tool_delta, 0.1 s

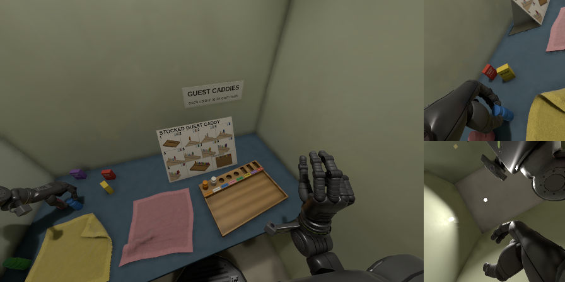R 222 246 206, -3 -55 84, -15 -82 -55, 50, tips 15 14 124, 24 79 125, 6 80 125, -10 40 66, -22 39 59. L -625 615 282, 0 100 0, -33 0 -95, 16, tips 14 -28 125, 24 -59 126, 6 -59 125, -10 -40 65, -21 -39 59. Base. Head -9 43. Camera 689, 0 68 74, 100 0 0

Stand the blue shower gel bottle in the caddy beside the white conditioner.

R500500500500500500500t500500500i500500499r500500500l500500500 L504498472500500500485t501490498i499506498m500503498r500500498l501500498 B500500500
